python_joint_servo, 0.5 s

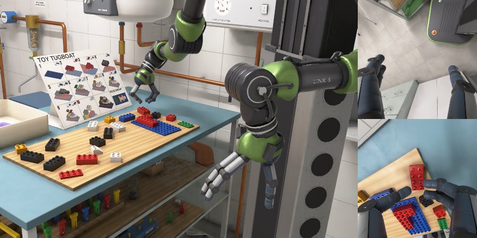R joints 89 24 57 38 -92 73, 160 -718 60, 0 1 -100, -96 -28 0, 21, tips 0 -19 129, 12 18 130, -12 18 130. L joints 1 -50 136 0 -109 -1, 148 221 140, 28 0 -96, -96 0 -28, 126, tips 0 75 145, 12 -74 147, -12 -74 147. Torso joints 724. Base. Camera 470 819 529, -28 -90 -32, -96 28 5
right.servo_j([1.547, 0.416, 0.989, 0.671, -1.613, 1.267])
right.gripper.move(0.021)
right.move_thumb(0.000, -0.019, 0.129)
right.move_index(0.012, 0.018, 0.130)
right.move_middle(-0.012, 0.018, 0.130)
left.servo_j([0.019, -0.878, 2.373, -0.008, -1.911, -0.021])
left.gripper.move(0.126)
left.move_thumb(0.000, 0.075, 0.145)
left.move_index(0.012, -0.074, 0.147)
left.move_middle(-0.012, -0.074, 0.147)
torso.move(0.724)
base.move(0.000, 0.000, 0.000)

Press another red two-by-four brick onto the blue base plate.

right.servo_j([1.550, 0.437, 0.935, 0.671, -1.582, 1.247])
right.move_thumb(0.000, -0.019, 0.130)
right.move_index(0.012, 0.019, 0.130)
left.servo_j([0.017, -0.878, 2.373, -0.008, -1.910, -0.019])
